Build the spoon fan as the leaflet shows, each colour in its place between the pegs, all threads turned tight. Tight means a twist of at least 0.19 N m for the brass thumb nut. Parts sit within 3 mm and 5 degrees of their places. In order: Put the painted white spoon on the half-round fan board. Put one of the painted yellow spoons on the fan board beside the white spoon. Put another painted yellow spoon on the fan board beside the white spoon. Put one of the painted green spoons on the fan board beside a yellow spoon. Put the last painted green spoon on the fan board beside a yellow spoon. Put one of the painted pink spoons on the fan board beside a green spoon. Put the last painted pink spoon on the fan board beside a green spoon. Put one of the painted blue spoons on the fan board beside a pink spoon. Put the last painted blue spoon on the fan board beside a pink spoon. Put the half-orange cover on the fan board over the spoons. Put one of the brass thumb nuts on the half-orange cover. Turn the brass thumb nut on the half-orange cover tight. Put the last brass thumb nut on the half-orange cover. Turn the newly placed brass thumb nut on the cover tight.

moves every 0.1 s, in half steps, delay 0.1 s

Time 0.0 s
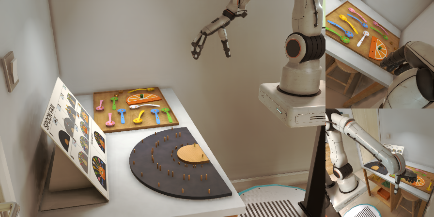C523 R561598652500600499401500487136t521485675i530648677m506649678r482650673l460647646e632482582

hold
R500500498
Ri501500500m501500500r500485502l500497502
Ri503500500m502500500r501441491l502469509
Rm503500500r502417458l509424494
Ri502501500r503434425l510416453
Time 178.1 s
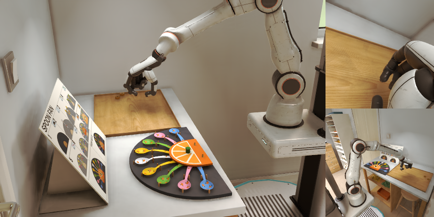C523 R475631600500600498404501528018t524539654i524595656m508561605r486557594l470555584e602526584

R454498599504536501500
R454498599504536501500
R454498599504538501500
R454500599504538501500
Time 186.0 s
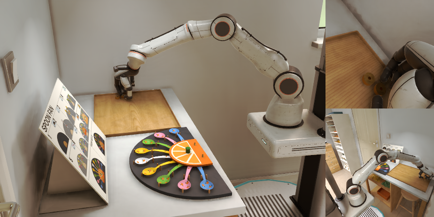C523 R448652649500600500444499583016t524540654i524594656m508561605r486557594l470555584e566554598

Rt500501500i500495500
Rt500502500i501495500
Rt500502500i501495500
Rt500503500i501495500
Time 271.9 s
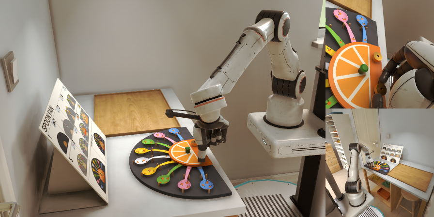C523 R535646491501600499500501600013t524542654i525590657m509562596r486557586l469557577e600539536

R502496502500438502500m500500506r500501505l500499502
R504496501500478502500m500500503r500500503l500500502
Rm500500502r500500503l501500502
Rm500501502l501500502
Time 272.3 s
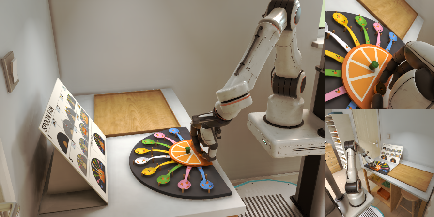C523 R536645492500600499463501593013t524542654i524591657m509561603r486558591l469556580e605535540

Rt500503500i500497500r500499502l501499504
R501498504t500505500i501495500
R501500506500506500500i501495500
R501500504500536500500t500498500i501495500
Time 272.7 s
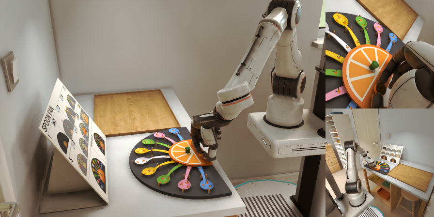C523 R535645492500600499463500593010t524544655i525589657m509562605r486557593l470555584e605535540

R502500502500570500500t500500499i500499499
R500500502500584500500t501503498i500498498m500500498r500500498l500500499
R502500500500586498500t501507498i500496498m500499495r500500496l501500496
R500500500498586498500i500495498r500500496l501501496
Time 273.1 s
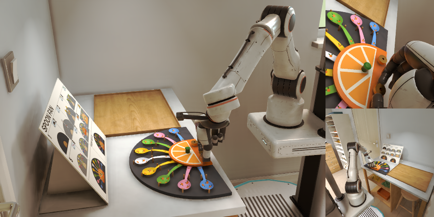C523 R536645492499600500513500599009t524543654i525586656m509562604r486557592l470555584e595544533

R500500500498588498500t501507498i501495498m500500495r500500496l501501496
R500500502498586498500m500500495r500500496l501501496
R500500502498586498500m500500496r500501496
R500500500498586498500m500500496r500501496l500501497
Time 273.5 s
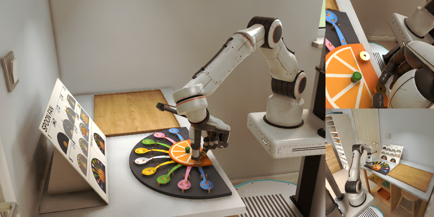C523 R536645491499600501565500576008t524545654i525586656m509562598r486557587l470557579e587549533

R500500500498582500500m500500496r500501496l500501497
R500500502496568501500m500500496r500501496l500501497
R502498502496544499500t501504499i500496499
R502498502496512499500t500502500i500499500m500500501r500500501l500500501
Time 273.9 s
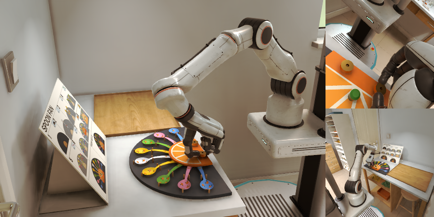C523 R536645490499600502596500527007t524545654i526586656m509562592r486558582l470558575e581550538

R502500504496482501500t500499500i500501500m500500503r500499503
R502500504498442500500i500501500
R502500504500408500500t500498500i500502500r500500501
R502498502502394500500t500498500i500502500
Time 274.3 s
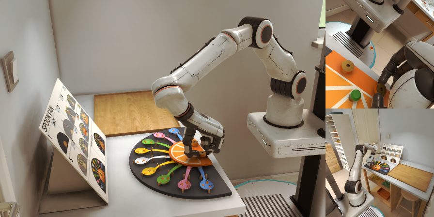C523 R536645491500600500592500539009t524543654i525587656m509561594r487557584l469558575e582550537

R502496504502394502500
R502496504502392502500
R501496504502392502500
R501496504504394501500t500501500i500502500m500500504r500499503l500499502
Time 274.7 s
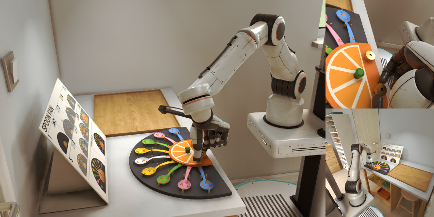C523 R536646491500600498535501594012t524542654i525589656m509562594r487557584l469558576e592545533

R502496504502398502500t500505500i500497500m500500511r499500510l501498509
R502496502502428502500t500502500i500495500
R502496502501460504500
R500498502500494502500i500495500r500500501
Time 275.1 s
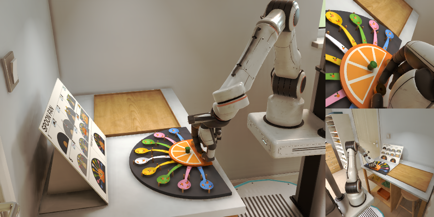C523 R536646492501600499466501594010t524543655i525587657m509561604r486557593l470556583e604536539

R500496502500522502500t500502499i500499499
R502498500500560500500t501505498i501497498m500501497r500500497l500500498
R502500500500592500500t501507497i501495497m500499495r500500496l501500496
R500502500500604500500m500500495r500500496
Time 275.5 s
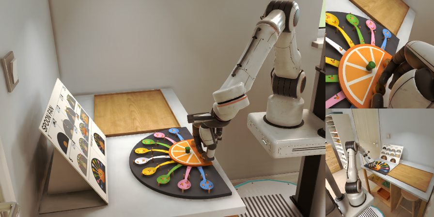C523 R536645492499600500482500598009t524543655i525585657m509562604r486557593l470556584e602538537

R500500500498606500500t501507498i501494498m500500495r500500496l501501496
R500500500498608498500m500500496r500500496l501501496
R500500500498608498500m500500496r500501496
R500502500496608499500m500500496r500501496l500501497
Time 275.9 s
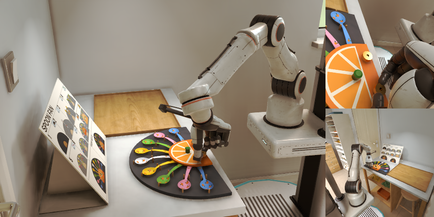C523 R536645491498600501558500581008t524544654i526585656m509562597r486557587l470557578e588548532

R500500500496600499500m500500496r500501496l500500497
R498500500496570499500m500500496r500501496l500501497
R500500502496540499500t501505499i500496498
R500500502496506501500t500501500i500498500m500500501r500500501l500500501
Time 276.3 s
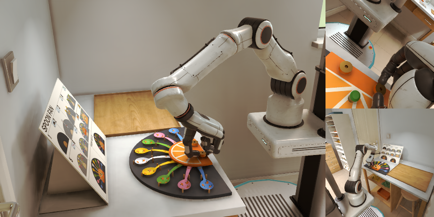C523 R536645490500600502597500524007t524545654i526585656m509562592r486558582l470558574e581550538

R501500504496478501500t500499500i500501500m500500503r500499503
R502500504498440500500t500498500i500501500
R503500506500408500500t500498500i500502500r500500501
R502498504502396500500t500498500i500502500
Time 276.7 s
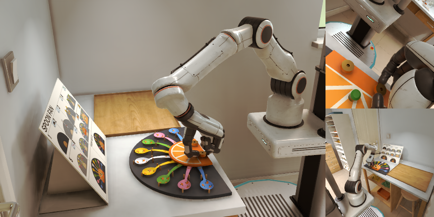C523 R536645491500600500592500540010t524543654i525587657m509562594r486557584l469558575e582550537

R502496504502392500500t500498500
R501498504502390502500t499498500
R501496504502392502500t500499500i500502500m500500502r500500502l500500502
R501496504504390501500t500502500m500500507r500499503l500500504
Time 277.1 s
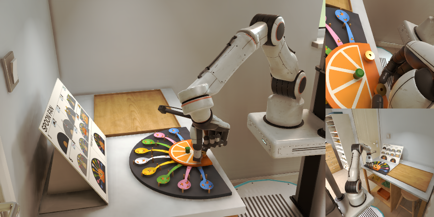C523 R536646491500600498536501593013t524540654i525589657m509562594r486558584l470558576e592545533

R500496502502398504500t501505500i500497500m499500511r499500509l501498509
R502496502502426502500t501502500i500495500l501498507
R502494502502460502500i500495500
R502498502500494502500i501494500r500500501
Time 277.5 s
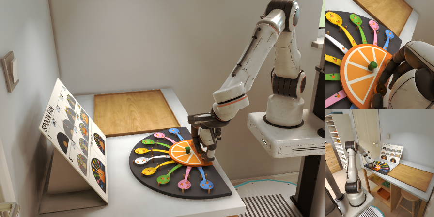C523 R535646492501600499466501594010t525542655i525587657m509561604r486557593l470556584e604536539

R502498502500520502500i500498500
R502500500500558500500t500502499i500498498m500501500l500500499
R502500500500592500500t500505498i500496497m500500496r500501496l500501497
R500500500500604500500t501506498i501494497m500500495r500500496l501500496
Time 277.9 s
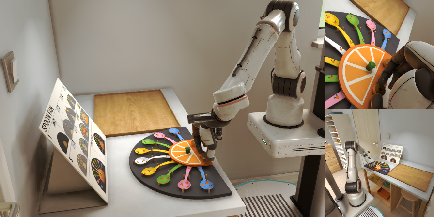C523 R536645492499600500482500598010t525542654i525585657m508562605r486557594l470555585e602538537

R500500500498606500500m500500495r500500496l501501496
R502500500498608498500t501507498i501494497m500500495r500500496l501501496
R500500500498606498500m500500496r500501496
R498500498496608499500m500500496r500501496l500501497
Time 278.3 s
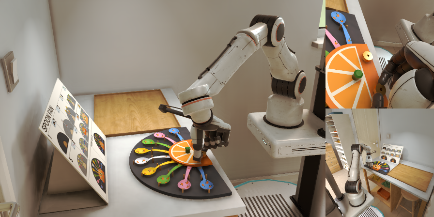C523 R536645491499600501558500582008t524544654i525584657m509562598r486557588l470557579e589548532

R500500498496600499500i501494498m500500496r500501496l500501497
R500500500496572499500m500500496r500501496l500501497
R500498502496540499500t501504499i501495498
R500498502496500501500t500501500i500498500m500500501r500500501l500500501
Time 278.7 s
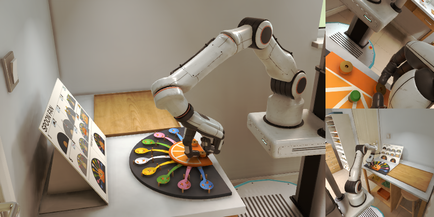C523 R536645490500600502597500524008t524544654i525585656m509562593r486558583l470558575e581550538

R500500502496468501500t500499500i500501500m500500503r500499503
R502500504498434500500i500501500
R501500506500406500500t500498499i500502499r500500501
R502498504502394500500t500497499i500502499
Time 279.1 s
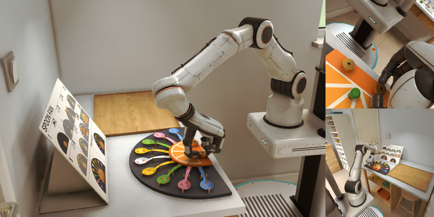C523 R536646491500600500590501543010t525543654i525587657m509562595r486558585l469558576e583550536

R502496504504392501500
R502496504504390501500
R501496504502390502500t500501501i500502500m500500504r500500503l500499502
R501496504502392502500t500502501m500500507r500498504
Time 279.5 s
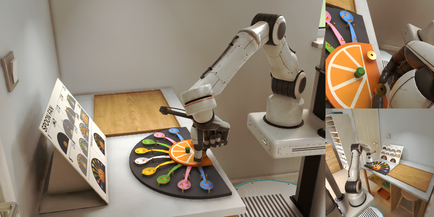C523 R536646491500600499531501595013t524540653i525589656m509562595r486558585l469558576e593545533

R500496502502400502500t500502501m500500507r500498504l500499502
R502496502502438502500r500500503l500500502
Rm500500502r500500502l500500502
Rr500501502l501500502
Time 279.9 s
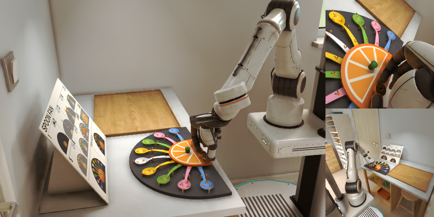C523 R536646492501600500464501593013t525542654i525591656m509562603r486556590l469557580e605535539

R500498500500500502500i499500500l501500502
Rt500503500i500498500m500500502r499501503l501498504
Rt500505500i500496500
R500498502t500501500i501495500
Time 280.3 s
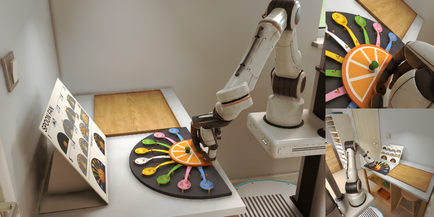C523 R535646492500600500464500593012t525543654i525590656m509561604r486557592l470556582e605535539

Rt500499500i501495500l500500501
Ri500495500
Rt500502499i500499499
Rt500505498i500498498m500501497r500500497l501501497
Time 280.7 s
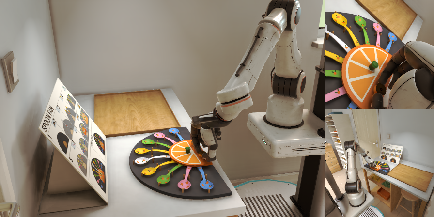C523 R535646492500600500464500593009t524543655i525586657m509561605r486557594l470555585e605535539

Rt501507497i501496497m500500495r500500496l501501496
R500498502500508500500t501506498r500500496
R500498502500544500500t501506498i501495498m500500495r500500496l501501496
R502498500498584500500m500500496r500500496
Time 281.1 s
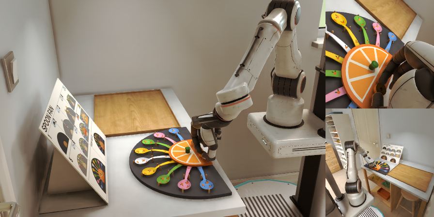C523 R535646492500600500466500594008t524544654i526585656m509561600r486557590l470556581e604536539

R500498500498604500500m500500496r500501496l501501497
R500500500500610500500m500500496r500501496l500501497
R502500500498608498500t501506498m500500496r500501496l500501497
R502500500498606498500m500500496r500501496l500501497
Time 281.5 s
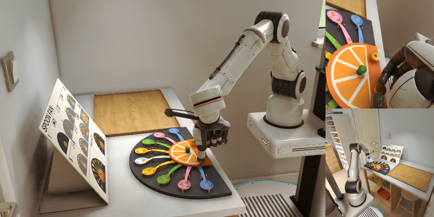C523 R536645491498600501536500593007t524545654i526585656m509562595r486558585l470558577e592546532

R500500500498606498500m500501497r500501496l500501497
R500500498496604499500
R500498500496578499500m500502498r499502498
R500498500496546499500t501504499i500496499
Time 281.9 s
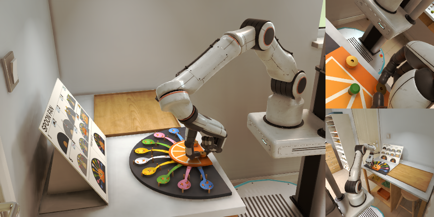C523 R536646490499600502592500539007t524545654i526586656m509563591r486559580l469559573e582550536

R502498500496512501500t500501500i500499500m500499500r500500501
R502498502496482501500t500499500i500501500m500499501
R502500504498442500500m500499501
R502500504500408500500t500498500i500502500
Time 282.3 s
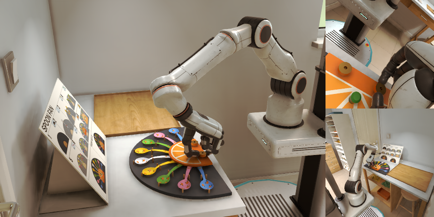C523 R535645490499600501596500526009t525544654i525587656m509563590r486559581l469559573e581550538

R502498504502394500500t500498500
R502496504502392500500t499498500
R502496504504392501500
R501496504504390501500t499500500i500502500m500499506r500498504l501498504
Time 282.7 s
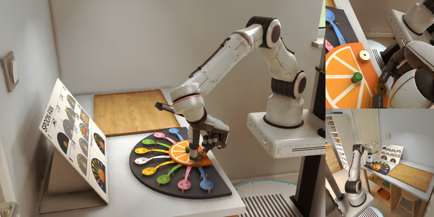C523 R536646491500600498554501584012t524542654i525589656m509562590r486559581l469559573e589548533

R501496504504390501500t500501500i499502500m500500509r500498506l500498504
R501496504502400502500t501504500i500497500m500500513r500499512l501497511
R502496502502428502500t501501500i500495500
R502496502500460502500
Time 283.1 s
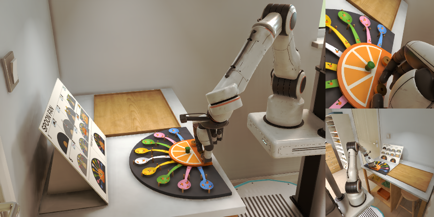C523 R535646492501600499477501597012t524543654i525590656m509562600r486557588l469556579e602537537

R502498502500492502500i501495500
R502498502500522502500t500502500i500498499r500500499
R502500500500560502500t500505499i500497498m500500497r500500497l500501497
R502500500500590500500t501507498i501495497m500500495r500500496l501500496
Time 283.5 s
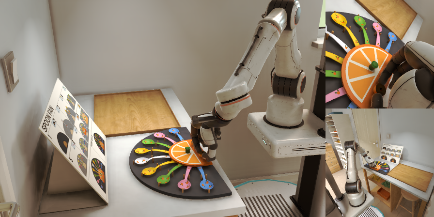C523 R535646492500600499468501595010t525543654i525586657m509562605r486558594l470555585e604536539

R502500500500604498500t501506498r500500496l501501496
R502500500500606498500t501506498i501494498m500500495r500500496l501501496
R500502500498608498500m500500496r500500496
R500500500498606498500m500500496r499501496l500501497
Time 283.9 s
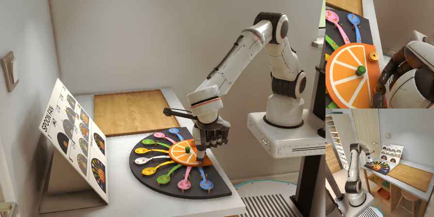C523 R536645491499600500540500592007t524545654i526585656m509562599r486558588l470557580e591546532

R500500500498606498500m500500496r499501496l500501497
R500500500498602498500m500500496r500501496l500501497
R500500500496574499500m500500496r500501496l500501497
R500500500496538501500t501504499i501496498r500501498
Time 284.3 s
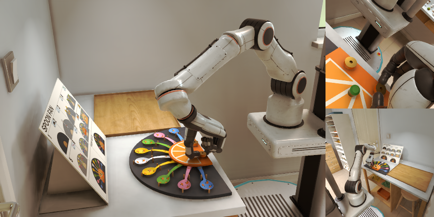C523 R536645491499600502593500536007t524545654i525585656m509562593r486558583l470558575e582550536

R502500500496506501500t500501500i500499500m500500501r500500501l500500501
R502500502496480501500t500499500i500501500m500500503r500499502
R502500504498440500500i500501500
R502500504500408500500t500498500i500502500m500500501
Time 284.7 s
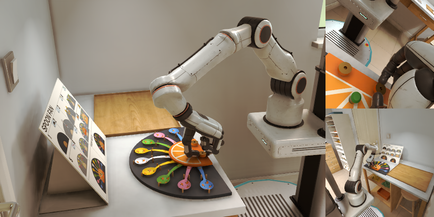C523 R536645490500600501597500526008t525544654i525587656m509562593r486558583l469558575e581550538

R502498504502394500500t500497500i500502500
R502496504502390500500t499498500
R501496504504390501500
R501496504504392501500t500501500i500502500m500500505r500500504l501498504
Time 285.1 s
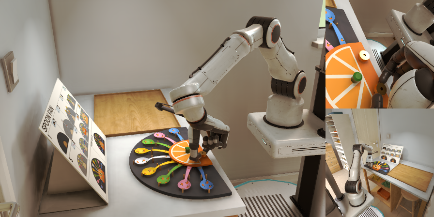C523 R536646491500600498553501584013t525542654i525589657m509562594r486558583l469558575e589548533

R501496504502394502500t500501500i499502500m500500508r500500505l501498505
R501496504502396502500t500504500i500497500m500500510r500499509l501498508
R502496502502426502500t500501500i500495500
R502496502501462504500i501495500
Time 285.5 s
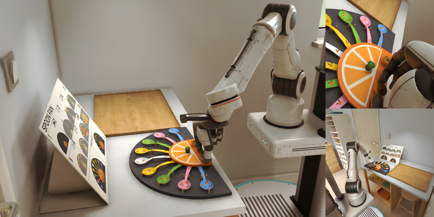C523 R535646492501600499476501597012t524543654i525590657m509562602r486557590l470556581e602537537

R502498502500494502500i501495500
R502496502500522502500t500502500i500498499
R500498500500558500500t500504499i500497498m500500497r500501497l500500497
R500498500500590500500t501506498i501495497m500499495r500500496l501500496
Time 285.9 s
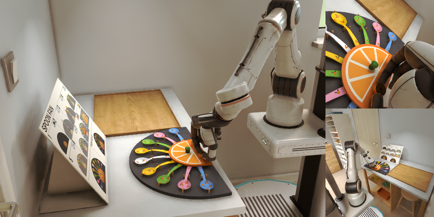C523 R536645492499600499473501596009t524543655i525586657m509562605r486557593l470556584e602538537

R502502500500606500500r500500496
R502502500500610498500t501506498i501494498m500500495r500500496l501501496
R500502500498610498500m500500495r500500496
R500502500498606498500m500500496r499501496l500501497
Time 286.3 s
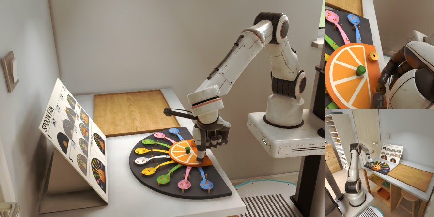C523 R536645491499600501550500587007t524545654i526585656m509561598r486557588l470556579e588548532

R500500500498606498500m500500496r499501496l500501497
R500500500496600499500m500500496r500501496l500501497
R500500500496570499500m500500496r500501496l500501497
R500500500496536499500t501504499i501496498m500501498r500501498
